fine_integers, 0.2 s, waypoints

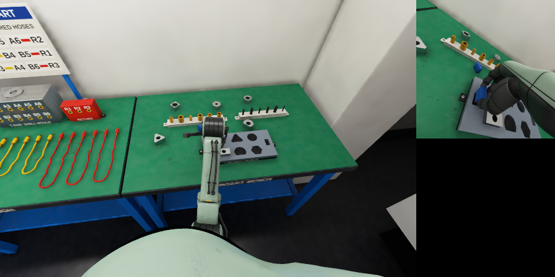R 599 -261 79, 0 0 -100, 88 -47 0, 16, tips 19 35 148, 31 83 151, 8 58 148, -14 52 67. Base. Camera 100 -31 772, 58 -26 -77, -41 -91 0
59949,-26101,7887,-26902,-16184,-45,1620,1910,3511,14847,3147,8295,15066,764,5788,14797,-1362,5176,6690,0,0,0

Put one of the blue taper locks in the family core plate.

59822,-26110,7685,-27234,-15902,-204,136,2210,5211,14347,2879,6737,14616,764,5888,14797,-1360,5180,6682,1,0,0
